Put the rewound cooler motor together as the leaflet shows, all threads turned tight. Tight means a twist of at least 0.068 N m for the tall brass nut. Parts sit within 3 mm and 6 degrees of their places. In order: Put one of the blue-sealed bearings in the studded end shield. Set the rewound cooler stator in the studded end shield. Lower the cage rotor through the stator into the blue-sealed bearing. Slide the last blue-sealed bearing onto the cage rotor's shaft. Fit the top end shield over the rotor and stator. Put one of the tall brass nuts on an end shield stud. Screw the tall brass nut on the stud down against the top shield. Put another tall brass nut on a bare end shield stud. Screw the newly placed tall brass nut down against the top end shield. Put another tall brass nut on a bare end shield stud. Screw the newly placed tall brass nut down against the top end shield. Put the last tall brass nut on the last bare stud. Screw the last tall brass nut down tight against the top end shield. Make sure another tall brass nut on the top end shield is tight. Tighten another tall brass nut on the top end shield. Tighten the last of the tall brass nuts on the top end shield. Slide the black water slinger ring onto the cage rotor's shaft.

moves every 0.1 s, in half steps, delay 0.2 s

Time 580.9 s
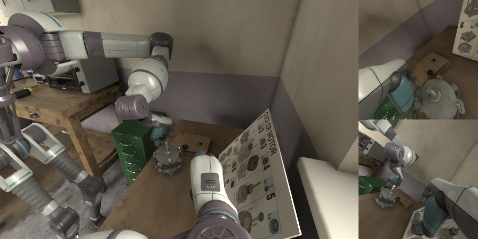C531 R510592325507582556510443582019t524531633i525586635m508554593e399575262 L477613395500600500447500415000t524455633i528430635m509446591e474525478

L503498504498612500500t500494498i500506497m500500496
L505498503498612500500i501506497m500500496e440462618
L504500501498614500500t500494497i501507497m500500496e433462619
L502500502496612501500e431458607
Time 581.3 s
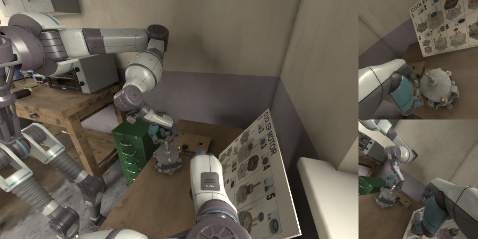C531 R510592325507582556510443582019t524531633i525586635m508554593e399576262 L478613395500600501404500473000t525454633i527430635m509446586e468517493

L502500502496610501500t500493496i501508496m500499497
L502500502496598501500t500495498i501506498m500499499e452456562
L502500502496562501500t500499499i500502499m500500501e472474532
L500500502496522503500t500501500i500500499e485500518
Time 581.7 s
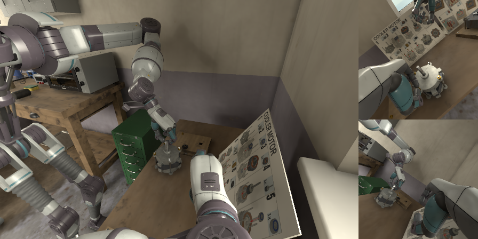C531 R510592325507582556510443582019t524531633i525586635m508554593e399575262 L479613395500600501413500550000t524454633i527430636m509446581e456509513

L500502502498488502500i500499499
L498500502498464502500t500502501i500499500
L496502501500432500500t500502500i500499500e523536476
L496502501500406500500t500504500i499497500e543540447
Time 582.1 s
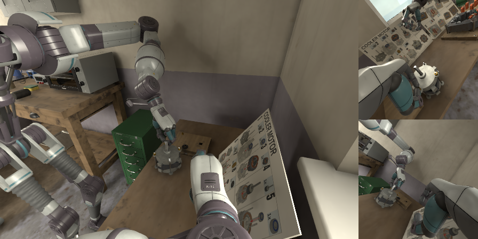C531 R510592325507582556510443582019t524531633i525586635m508554593e399575262 L479613395500600500426500567000t524454633i527429635m509446582e453507517

L496502499500390500500i499496500e560542414
L496500499502382500500m500500501e569544391
L495500497504376497500i500499500m500500506e572548372
L495502497504374497500t500498500i500501500m500500511e562556374
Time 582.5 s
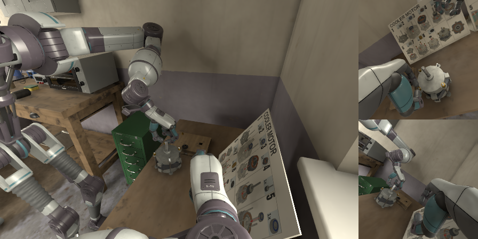C531 R510592325507582556510443582019t524531633i525586635m508554593e399575262 L478613396499600499402499518002t524458633i527426635m509446582e459514509

L497502494504372499500t500495500i501505500e548562384
L497500494504374501500
L497498494504408501500t500496500i501505500e518550433
L498500498504456499500t500501500i500505500
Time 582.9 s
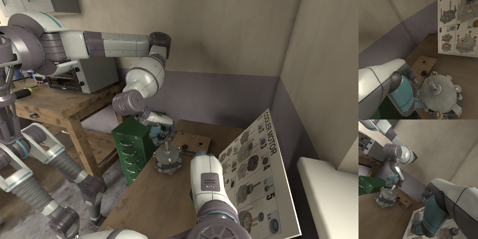C531 R510592325507582556510443582019t524531633i525586635m508554593e399575262 L477613395500600498430499428000t524456633i527427636m509446593e471525487

L500500500504488499500t501501500i500501500
Lt501498498i500503498m500500498
Lm500500496
L500502500500508500500t500496498i500503498e502482500
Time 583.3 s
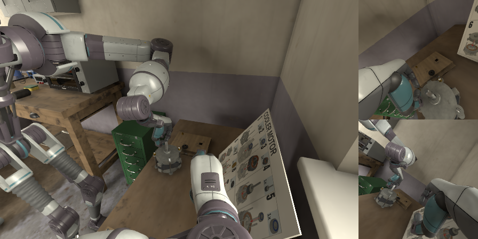C531 R510592325507582556510443582019t524531633i525586635m508554593e399576262 L477613395501600499455500411000t524456634i527431636m509446593e473531478

L500500500500522500500m500500496e504458501
L502500502500556500500t501495499i501504499m500500496e499444522
L503500504500594500500m500500496e486442557
L503500506500614500500t501495498i501504498m500500496
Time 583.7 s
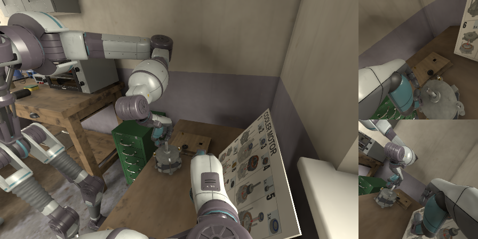C531 R510592325507582556510443582019t524531633i525586635m508554593e399575262 L477613395501600500446500416000t524455633i527430635m509446588e474528478

L503500504498614500500i501505498m500500496
L503500504498612500500t501493497i501506497m500500496
L503500504498614500500m500500496e434462617
L503500504498614500500t501492496i501507497m500499497
